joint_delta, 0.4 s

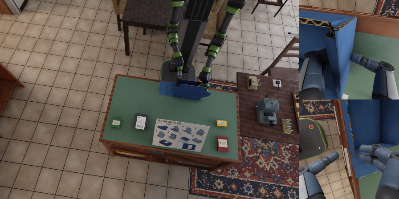R joints -13 -6 98 21 -111 18, 412 -86 103, 29 22 -93, 96 -12 27, 43, tips 0 -31 130, 12 30 131, -12 30 131. L joints -16 9 65 -29 -75 -65, 516 121 9, 15 -23 -96, 6 97 -22, 2, tips 0 8 124, 12 -11 128, -12 -11 129. Torso joints 789. Base. Camera 1498 -375 1797, -43 1 -90, -9 99 5

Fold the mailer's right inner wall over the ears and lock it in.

R520441565347530292501t500500500i500500500m500500500 L499507474499512509498t500487493i500514494m500515493 T499 B500500500
